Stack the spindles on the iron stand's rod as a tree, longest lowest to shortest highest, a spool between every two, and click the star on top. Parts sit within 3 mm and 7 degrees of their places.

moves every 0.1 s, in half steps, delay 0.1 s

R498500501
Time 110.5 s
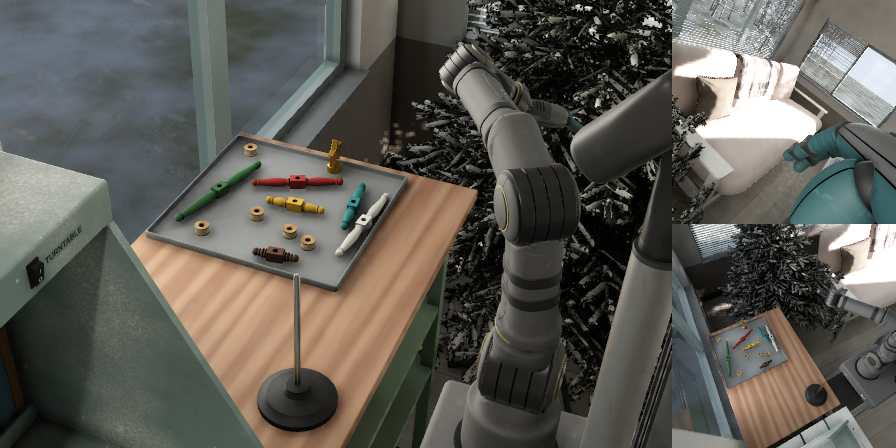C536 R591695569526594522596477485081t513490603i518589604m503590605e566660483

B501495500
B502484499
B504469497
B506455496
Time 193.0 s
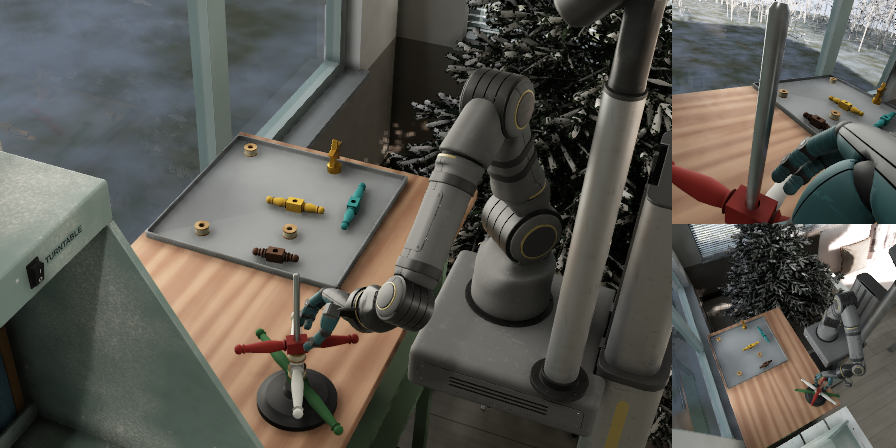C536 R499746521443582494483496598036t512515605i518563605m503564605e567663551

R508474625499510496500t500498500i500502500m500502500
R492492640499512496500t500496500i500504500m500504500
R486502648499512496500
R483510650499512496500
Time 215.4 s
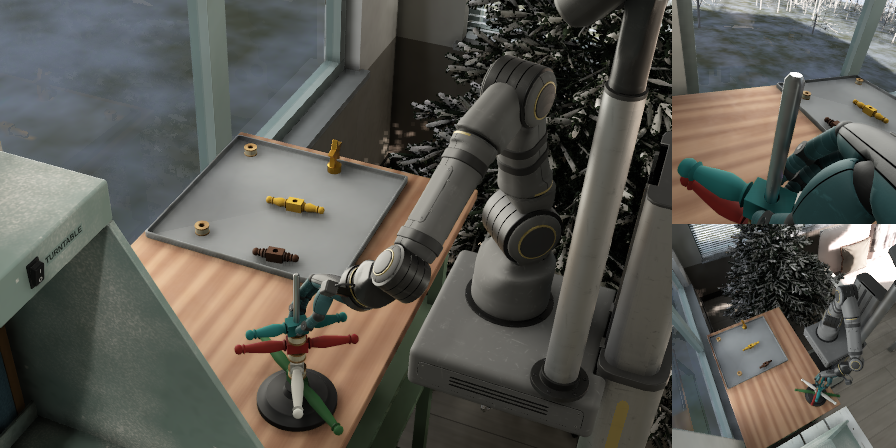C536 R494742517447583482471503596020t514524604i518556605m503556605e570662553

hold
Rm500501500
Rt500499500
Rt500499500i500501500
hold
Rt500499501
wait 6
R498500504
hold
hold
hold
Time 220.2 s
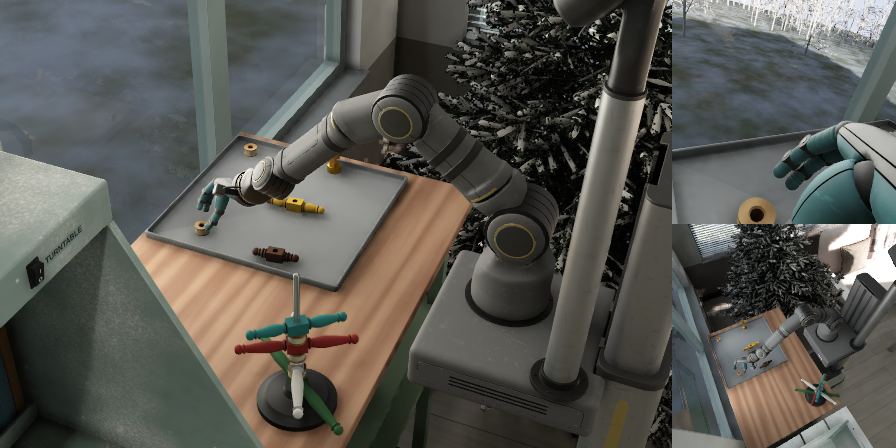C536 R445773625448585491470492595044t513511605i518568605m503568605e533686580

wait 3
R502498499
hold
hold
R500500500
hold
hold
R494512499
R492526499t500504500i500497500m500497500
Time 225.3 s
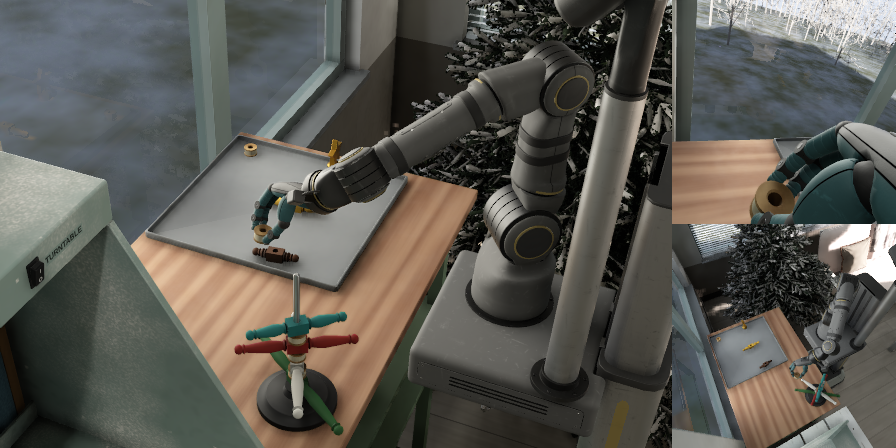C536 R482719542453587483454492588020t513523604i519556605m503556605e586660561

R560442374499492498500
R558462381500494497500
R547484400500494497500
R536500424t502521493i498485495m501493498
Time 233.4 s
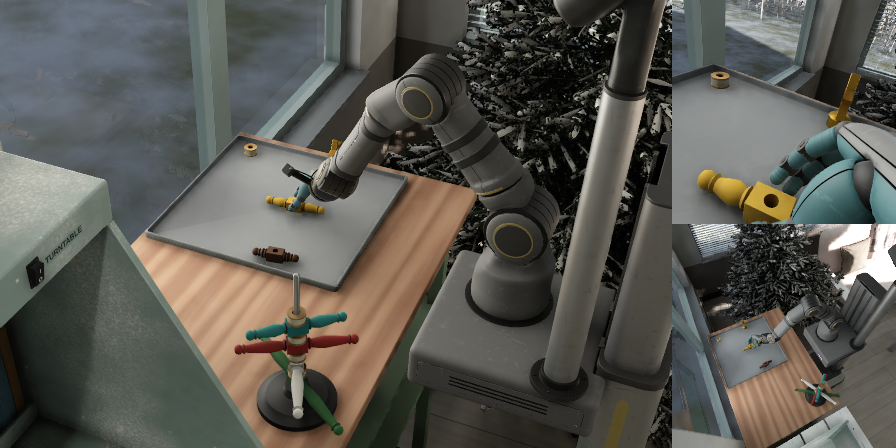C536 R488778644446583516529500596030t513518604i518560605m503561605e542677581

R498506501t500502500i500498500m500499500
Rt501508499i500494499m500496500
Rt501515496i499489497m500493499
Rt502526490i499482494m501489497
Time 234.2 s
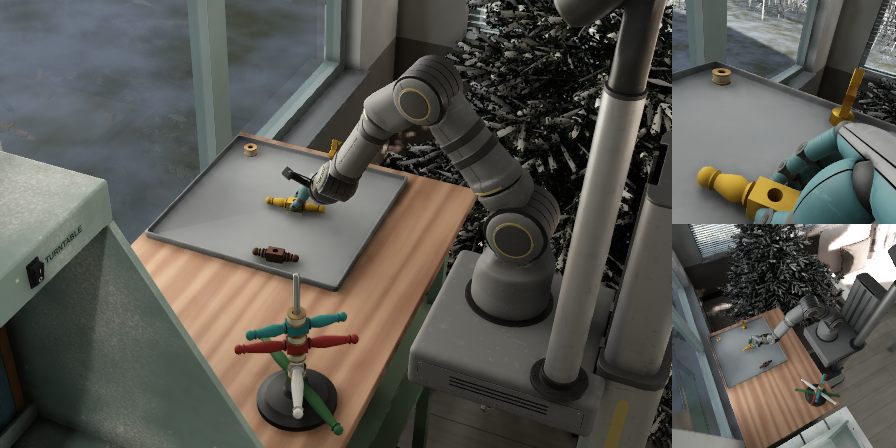C536 R488778644446583516529500596015t513527604i516554605m503555604e542678581

Rm500493498
hold
hold
R500480500
R500456497
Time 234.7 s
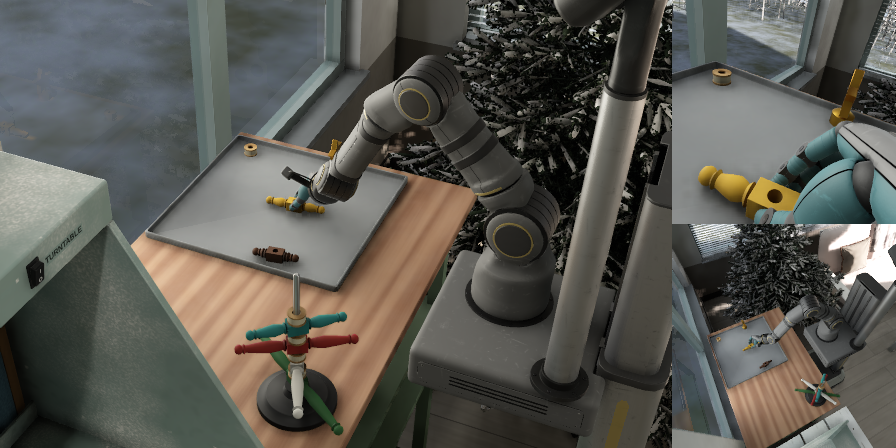C536 R488778644446583516529500596015t513527604i516554605m503555604e542677581

R502424480500498500500t502521491i501483494m501494498
R503404456500494500500t501516494i501487496m501496499
R504404422500488500500
R505414395500484500500t502518493i500486495m500495498
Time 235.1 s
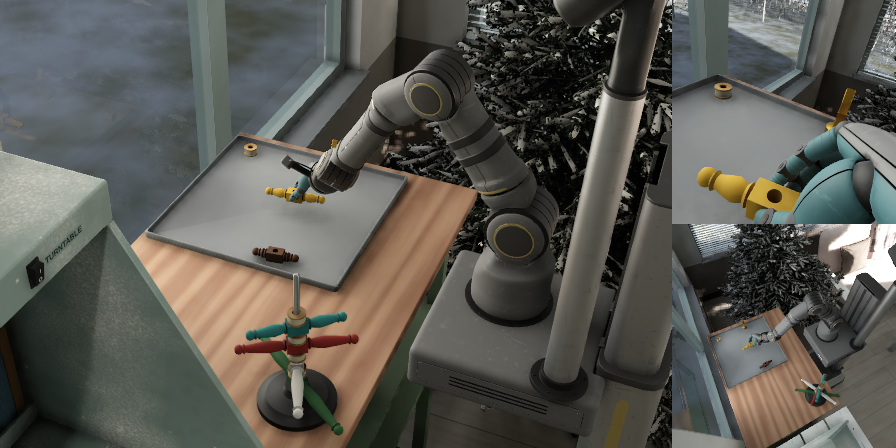C536 R488767641446583515527500596016t513526604i518554605m503555605e550670575

R507426376500482500500t502521492i500484494m500494497
R508430367500480500500t503523490i499483493m500493497
R508432364499480498500t503524490i498482493m500492497
R508432364499480498500
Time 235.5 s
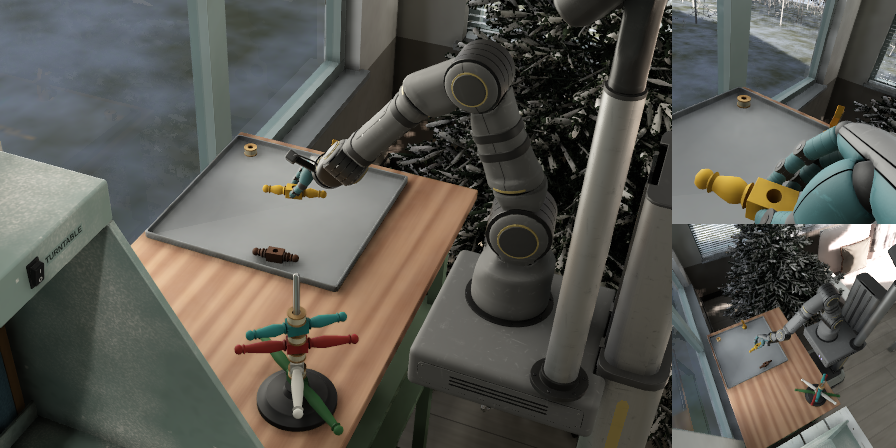C536 R489755622444582510518500598015t513526603i518554605m503555605e565663567

R509434362499480498500
R509434362500480500500
R509432362500478500500
R507432363500478500500
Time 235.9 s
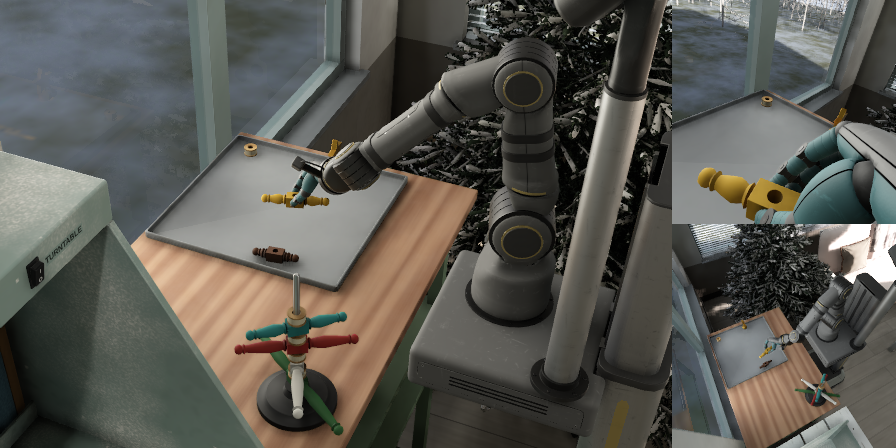C536 R490745600444582505507500600015t513526604i516554605m503555605e580660562

R507432363499478498500
R507432363499480498500
R507432363499480498500
R507432363499480498500
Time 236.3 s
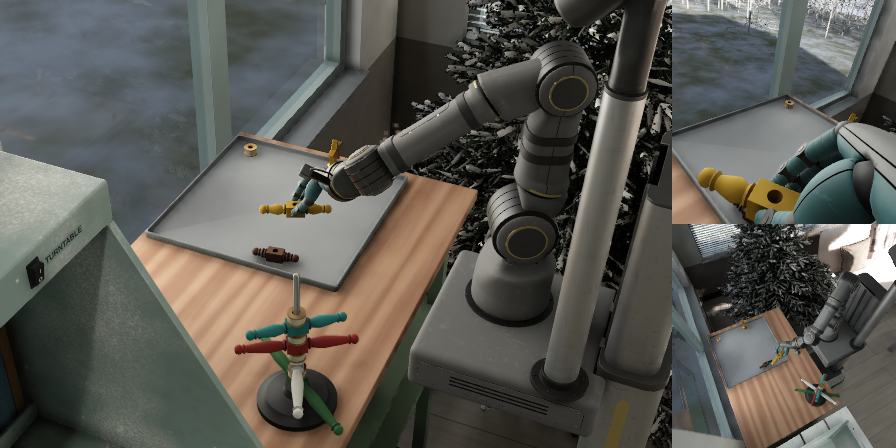C536 R491734579443582498496499600015t513526604i516554605m503555605e590661561

R506432361500478500500
R506432361500478500500
R506432361500478500500
R507432363499480498500
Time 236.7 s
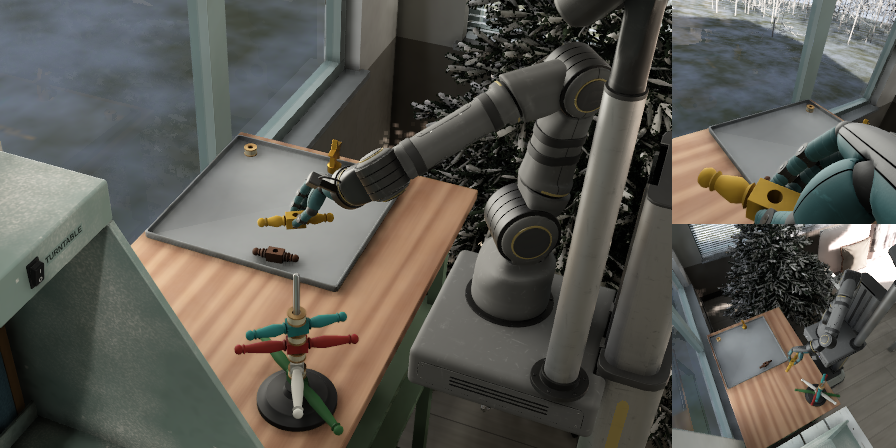C536 R492724557444582492485499599015t513526604i516554605m503555605e593661562

R507432363497480500500
R507434363497480500500t503522491i501484494m501494498
R507450366498480501500t502519493i501485495m501495499
R506468371500482500500t502521492i500484494m501495498
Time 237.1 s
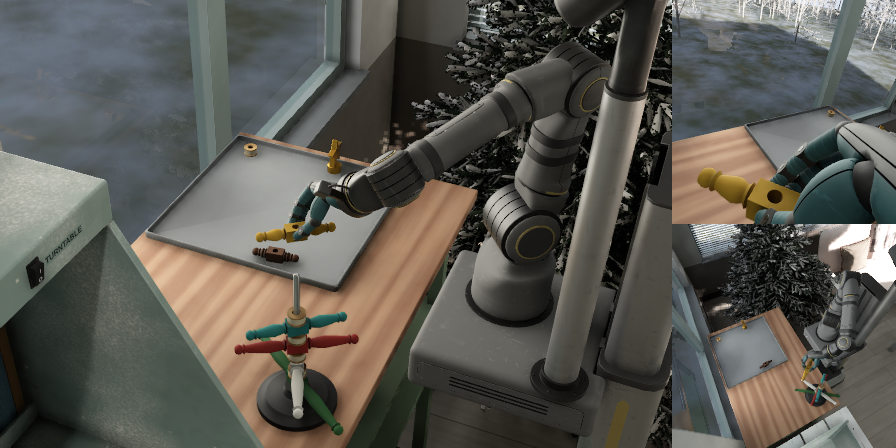C536 R493713535445583486475500597015t513526604i517554605m503555605e590661561

R505490395500486500500t502516494i499488496m500495498
R503502421
R502506452
hold
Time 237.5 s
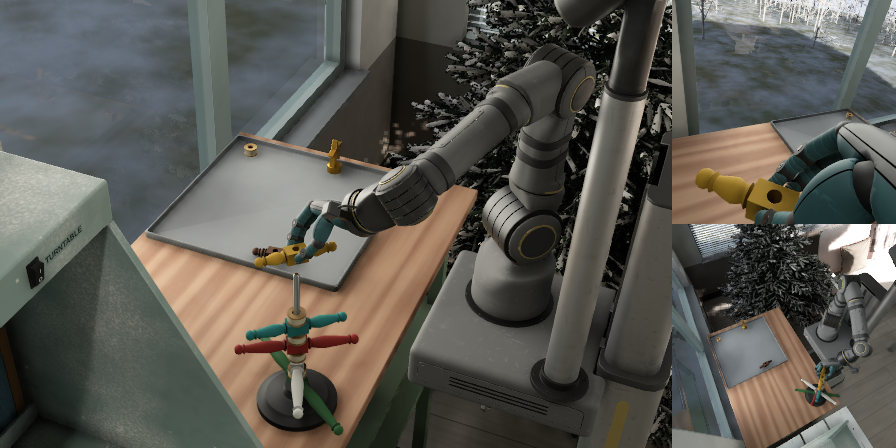C536 R494711519446583483468499595016t513526604i517554605m503555605e583660558

hold
hold
hold
R500500503
hold
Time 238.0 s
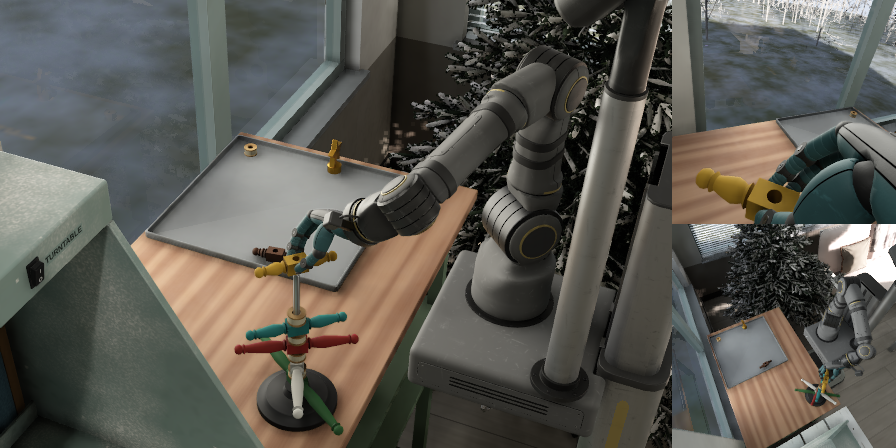C536 R494712517446582482468499595016t513526603i517554605m503555605e582660557

hold
R499500506
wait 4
R498506501
R500514500501500502500
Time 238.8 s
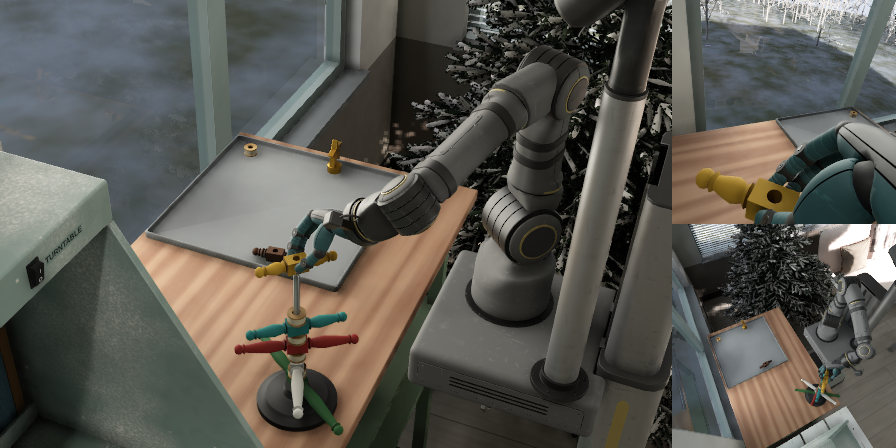C536 R494712517446582482468499595016t513526603i517554605m503555605e583660558

R500522500
R500528500
R500540503
R500556503
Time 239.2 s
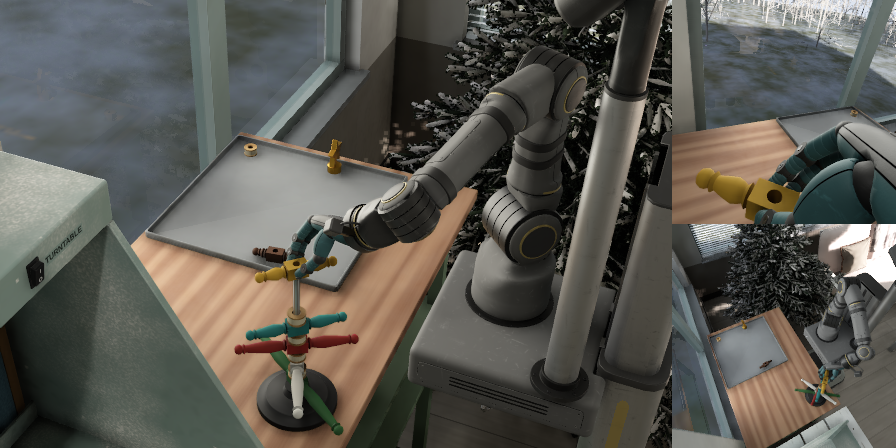C536 R494715517446582483468498595016t513526603i517554605m503555605e581660557

R500574503
R500584503
R500576503
R500560503t502513496i500490497m500497499
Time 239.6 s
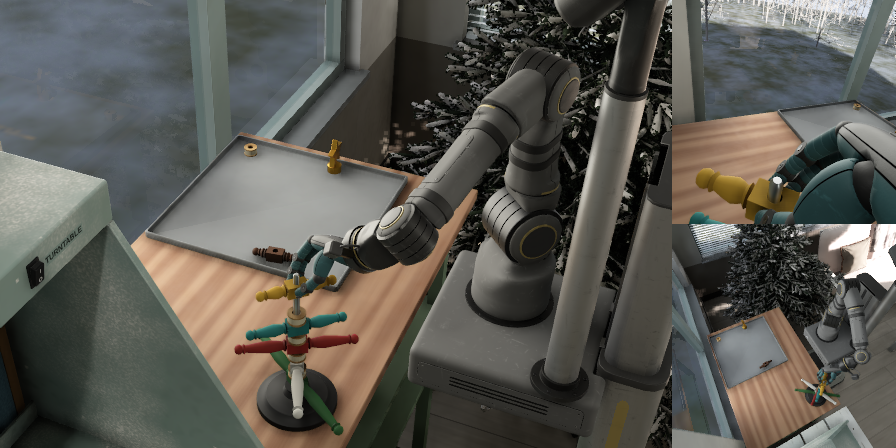C536 R494726517446582483468498595016t513526603i517554605m503555605e577661555

R500536503t501504499i500497499m500499500
Rt500499500i500501500m500501500
Rt500499500i500501500m500501500
Rt500499500i500502500m500502500
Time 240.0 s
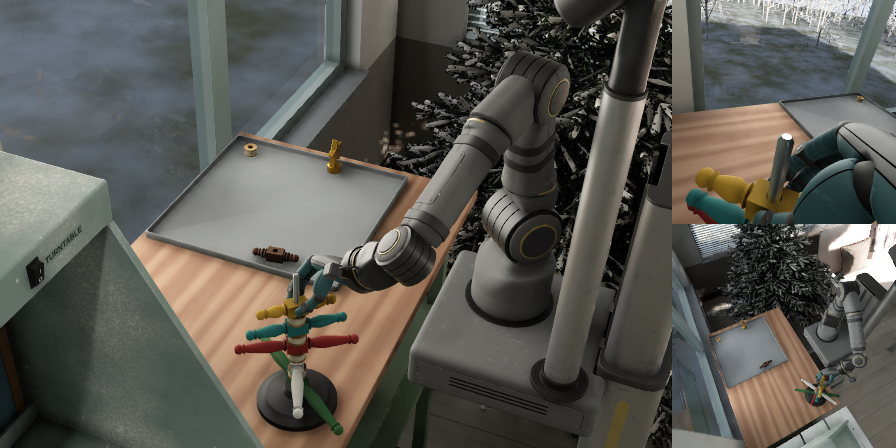C536 R494732517446582483468498595019t513524604i518555605m503556605e575661555

Rt500499500m500502500
hold
Rm500500499
Rm500499500
hold
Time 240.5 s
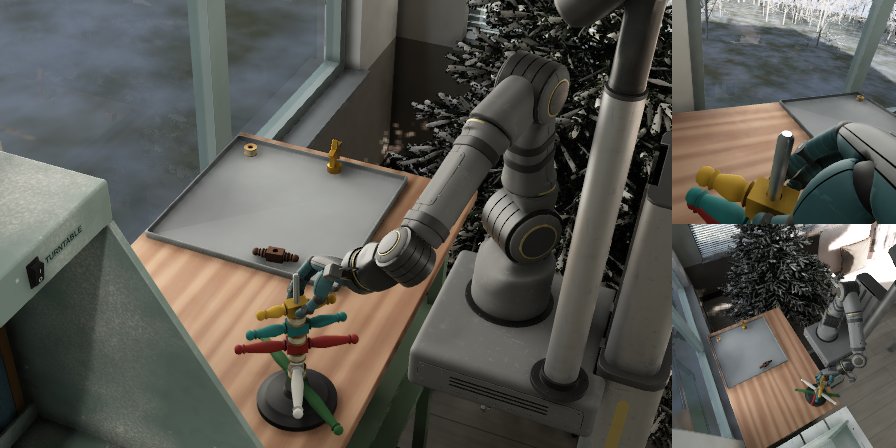C536 R494733517446582483468499595021t513523604i518557605m503557605e575661554

hold
R513484507t500493500i500506500m500506500
R527470517502500499500t500492500i500507500m500507500
R537456545502502496500
R535454575504504492500i500502500m500501500
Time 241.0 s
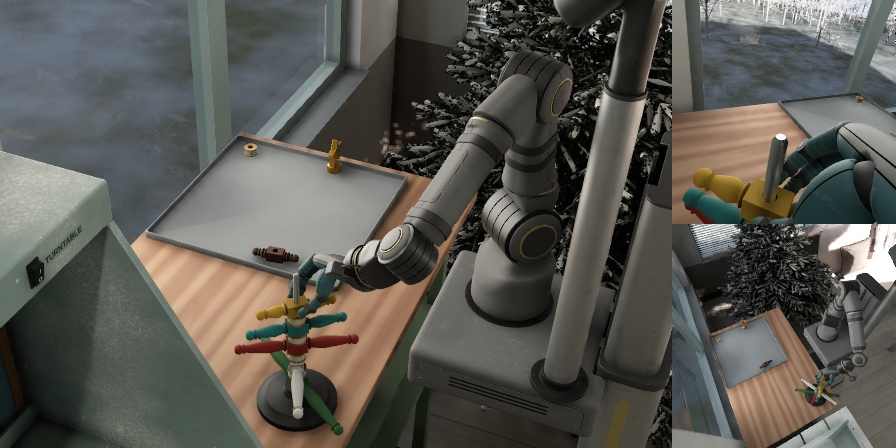C536 R496730518446582483468498595032t513517604i518562605m503563605e580660556

R516468608506506488500t500496501i500503500m500503500
R492486630506508482500
R475502644508510478500
R469508649510512474500
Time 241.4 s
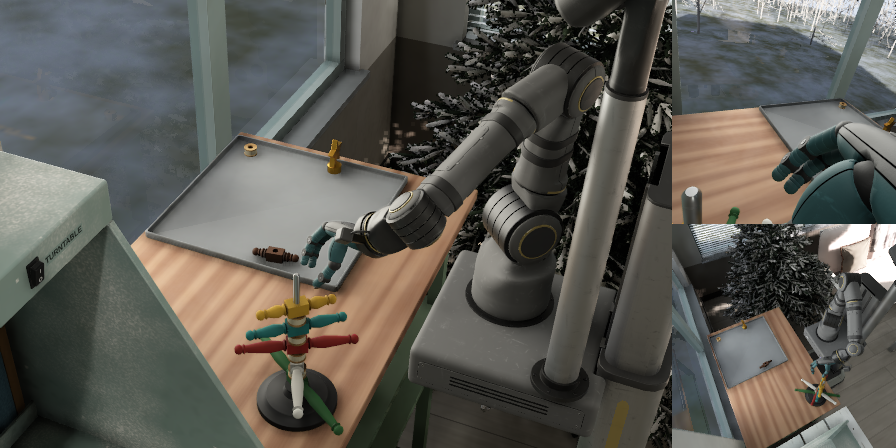C536 R499726534451586487470498595040t513513605i518565605m503566605e590661561

R466510651510512471500
R466512651510512468500
R464514653510512468500
R464518653510512468500
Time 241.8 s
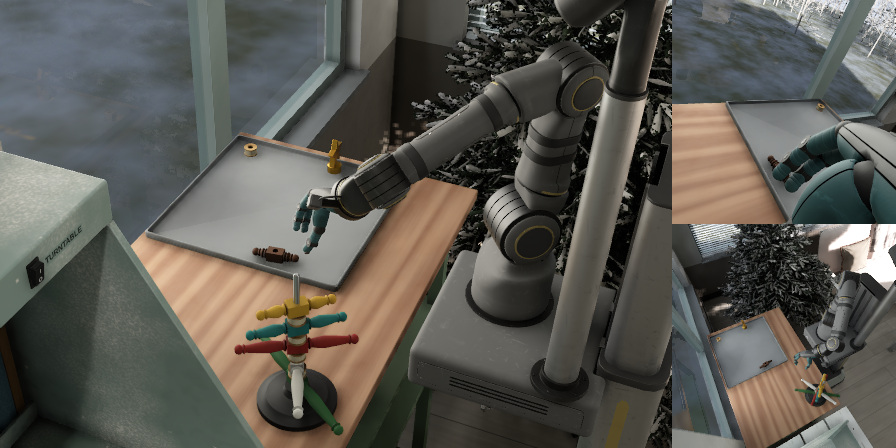C536 R494728557465593494476497597041t513513605i518566605m503566605e588660561

R466520651509512470500
R466524651509512472500
R466526651508512475500
R467530650506512479500
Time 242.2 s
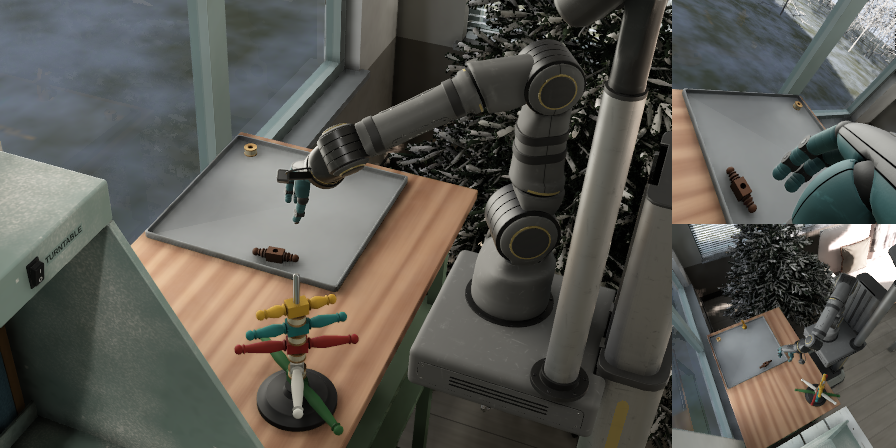C536 R489731580480598500481496598041t513513605i518566605m503566605e578660561

R467534650506512485500
R469536649505512491500
R469540649503510497500
R470542648503510503500
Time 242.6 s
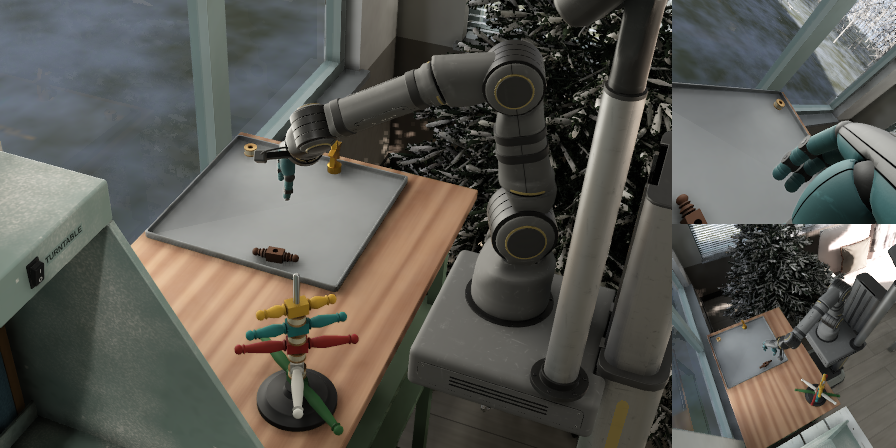C536 R484736603489599503487495599041t513513605i518566605m503566605e566662564

R472546646500510510500
R472548646501510514500
R473548645502508522500
R472548644501508527500e437538543
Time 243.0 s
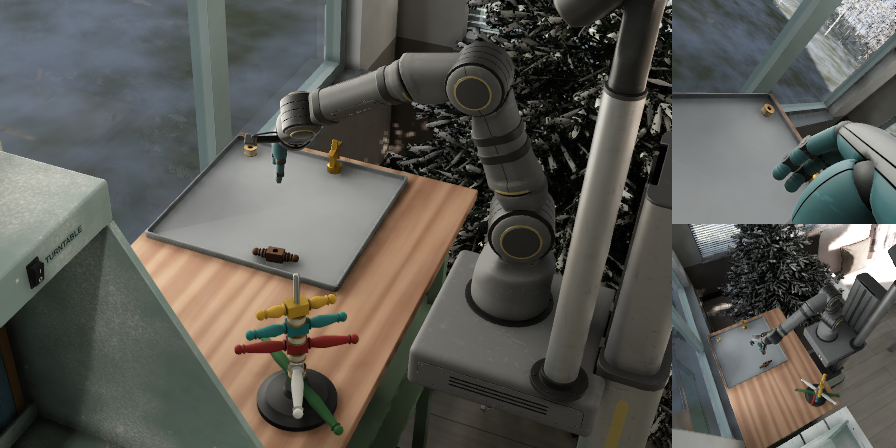C536 R480743626485599504493495600041t513513605i518566605m503566605e555666570

R472548644501508530500e438542548
R472550644501508533500
R473550645502508534500
R473550645502508534500
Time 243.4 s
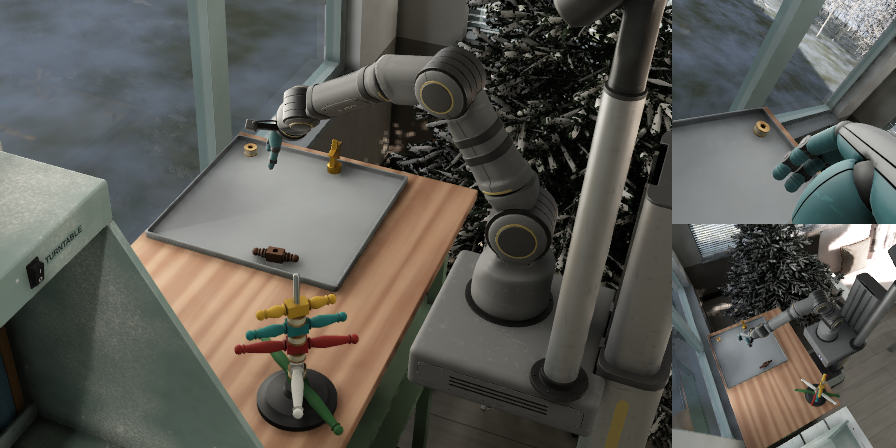C536 R475751648471596506498493600041t513513605i518566605m503566605e546673578

R472550644502508534500
R471550642504508533500
R470550640503508529500
R470552638503508526500
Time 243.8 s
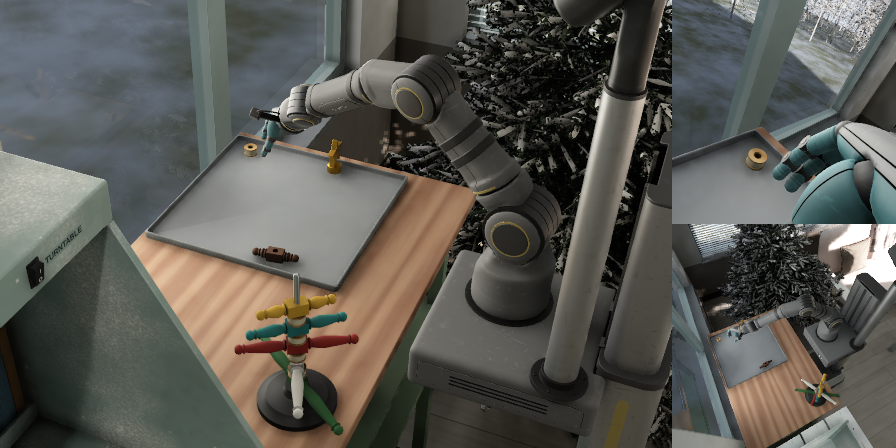C536 R471758670456590509503492600041t513513605i518566605m503566605e540685592

R468558626504508520500
R469564610503506516500
R470562581502504512500
R474552554
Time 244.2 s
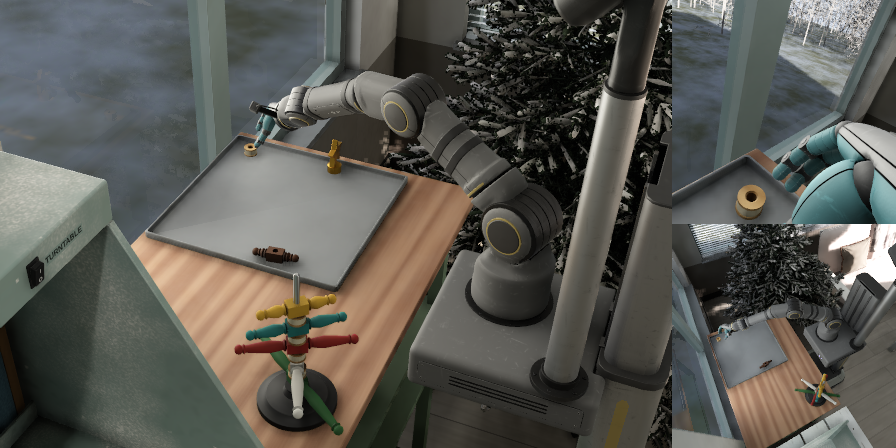C536 R466767690449585511507491599041t513513605i518566605m503566605e539703605

R483534529
hold
hold
hold
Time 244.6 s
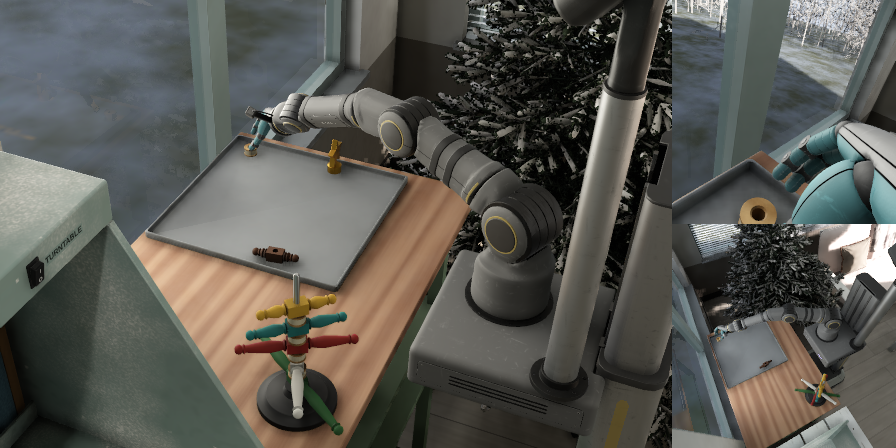C536 R463773695447584512508491599041t513513605i518566605m503566605e538712609

hold
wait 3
R500498497
hold
hold
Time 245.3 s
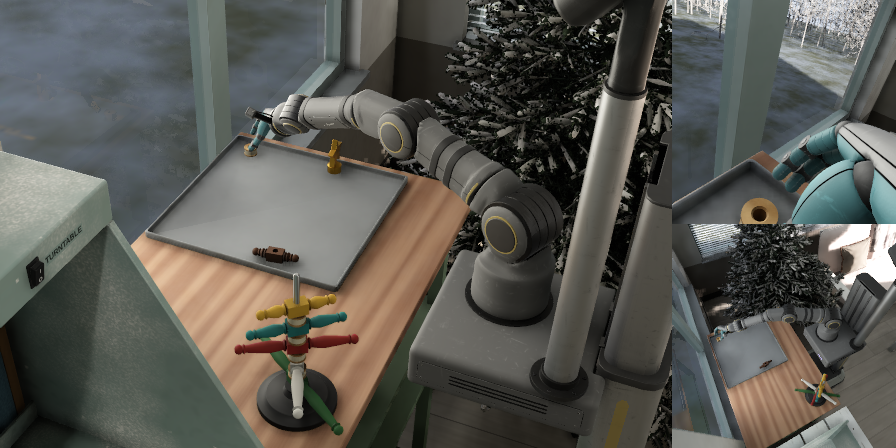C536 R463773695446584512509491599041t513513605i518566605m503566605e538712608

hold
hold
R494512499
R490526500
R490534500
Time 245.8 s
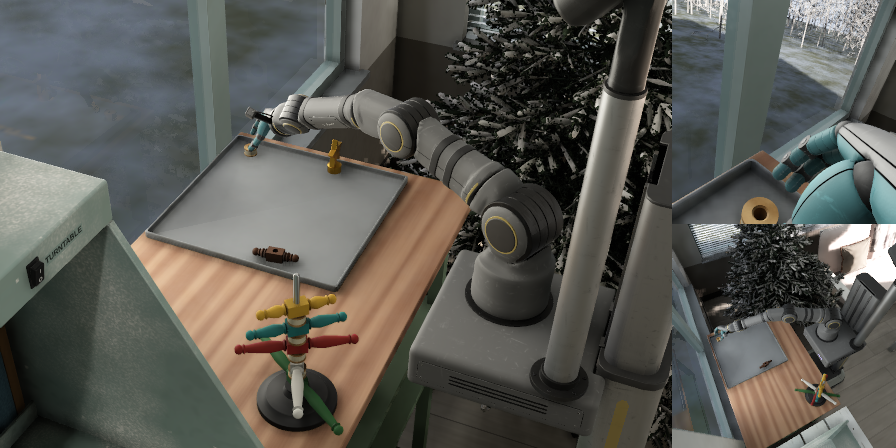C536 R463774695446584512509491599041t513513605i518566605m503566605e538713608

R491536502t500504500i500497500m500497500
R494524502t500510500i500492500m500492500
R498514504t500512500i500488500m500488500
Rt500505499i500498500m500499500
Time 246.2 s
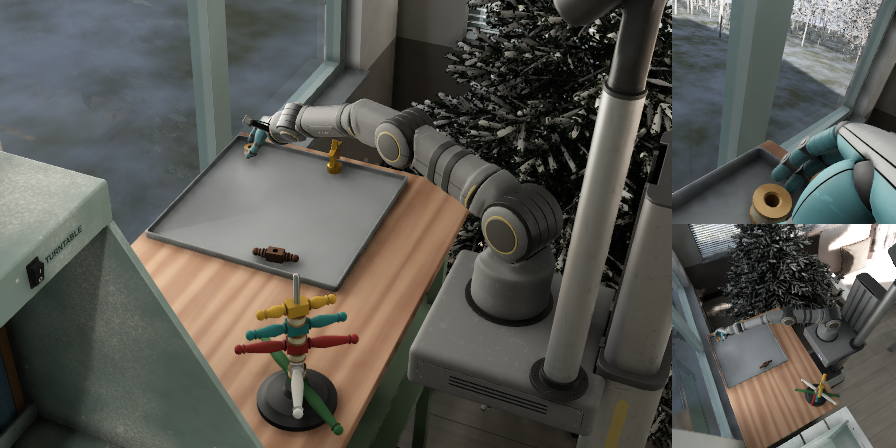C536 R461779695446584512509491599030t513518605i518561605m503561605e537718609

Rt501513496i500492498m501496499
Rt502523492i499486496m501494498
Rt503528489i499481494m500490497
Rt502519494i499486496m500493498
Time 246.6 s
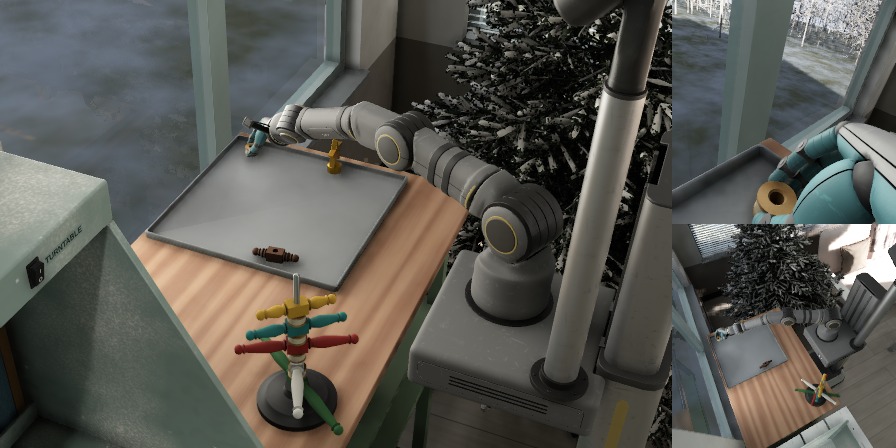C536 R461779695446584512509491599020t513524604i518557605m504558605e537718609

Rt502517495i499488496
hold
hold
R500478500
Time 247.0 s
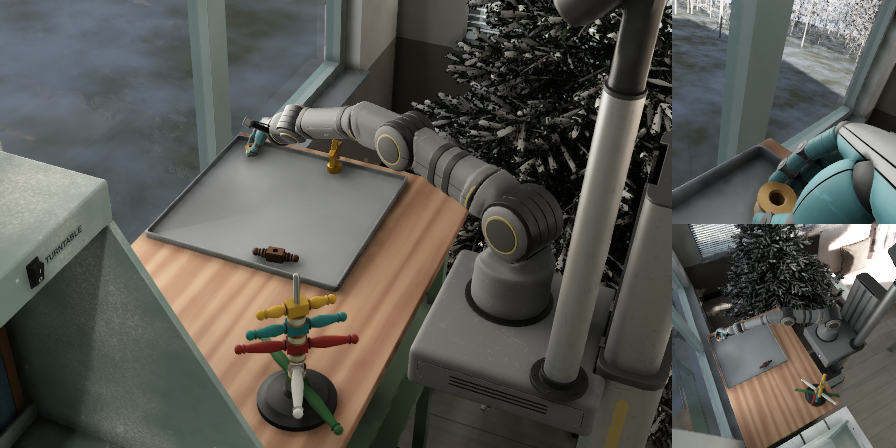C536 R461779695446584512509491599020t513524604i517556605m503558605e537718609

R499454496t502519493i500487496
R501426476t502518494i500489497m500494498
R507410448
R513414412
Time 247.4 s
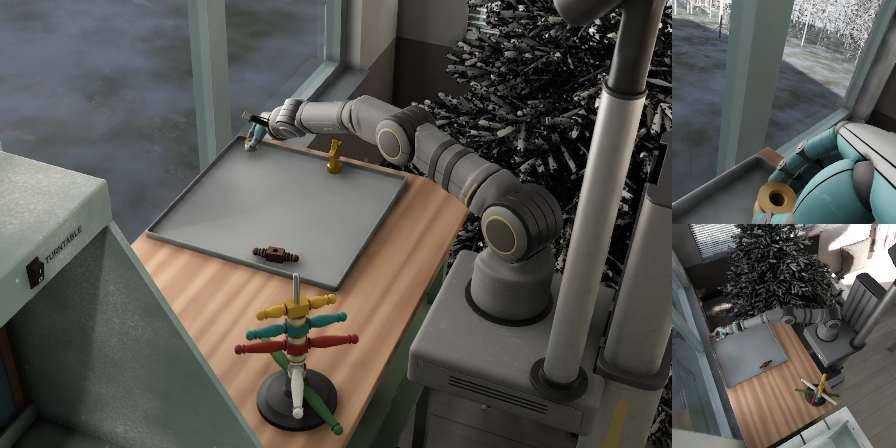C536 R461772694446584512509491599020t513524604i518556605m503557605e538709607

R522426384499498498500t502519493i499487496
R528440366t502522492i499486495m500493498
R532446358t502524490i499484494m501492497
R532448355t503525490i499483494m501491497
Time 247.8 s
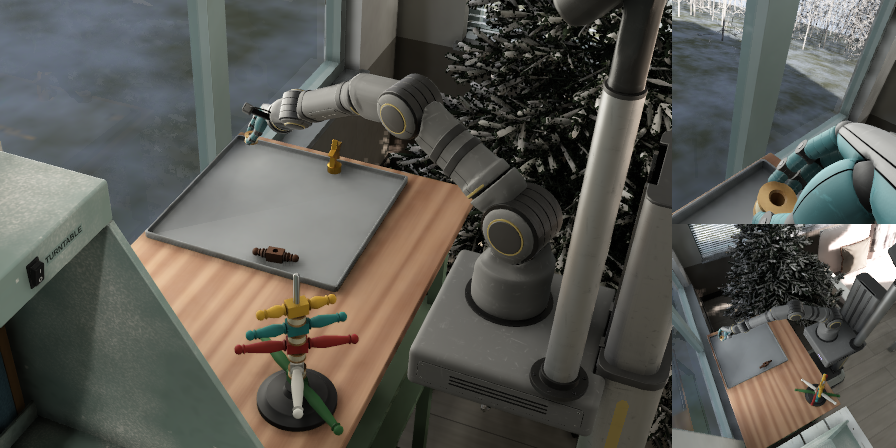C536 R464761677447584512507491599020t513524604i518556605m503557605e537688591

R532448355499500498500e513420361
R531450354499498498500
R531450354
R530450352
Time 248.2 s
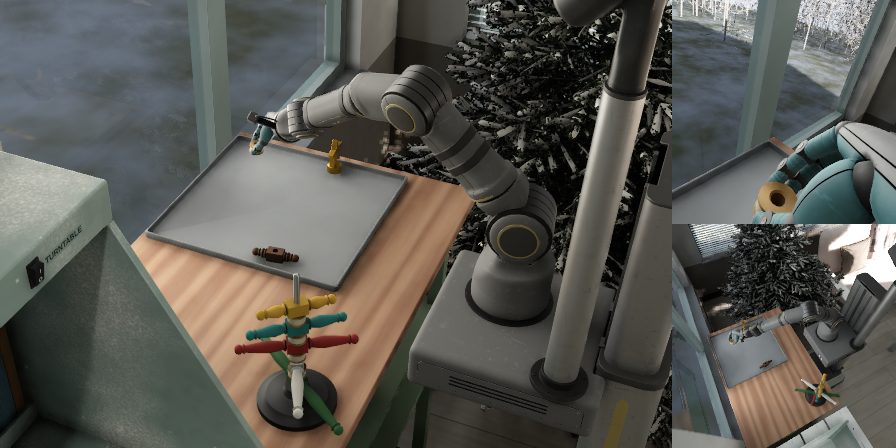C536 R468753654447584511507491599020t513524604i518556605m504557605e539676570

R528450354
R527452352499498498500
R527452355
R528452354e607452467
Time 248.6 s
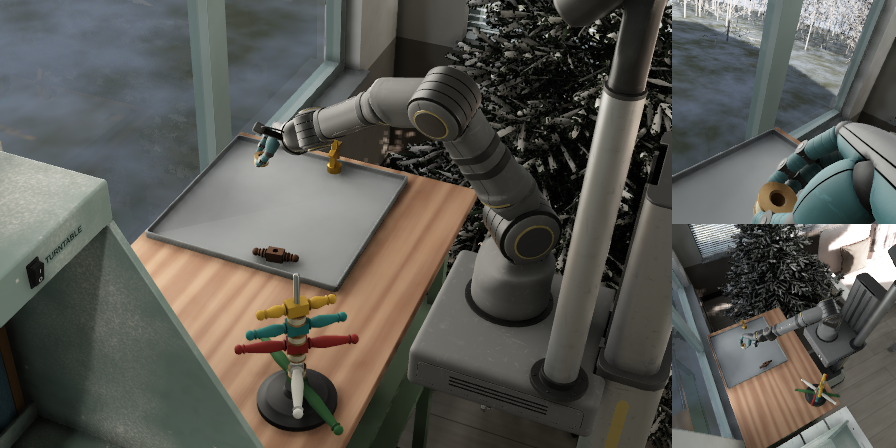C536 R473745631447584511506491599020t513524604i518556605m504557605e551668556

R527452355499498498500
R527452355
R527452355500496497500
R527450355
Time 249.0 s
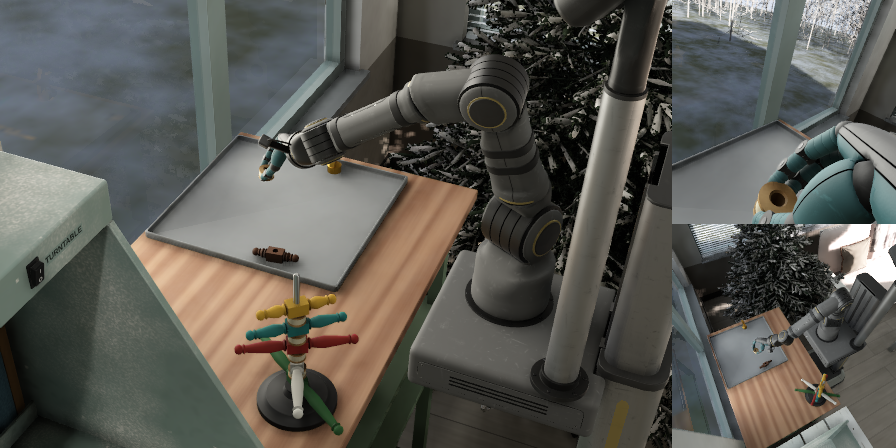C536 R477737609447584510505492600020t513524604i518556605m504557605e569662558

R527450355
R527448355
R525446353500498500500
R525446353
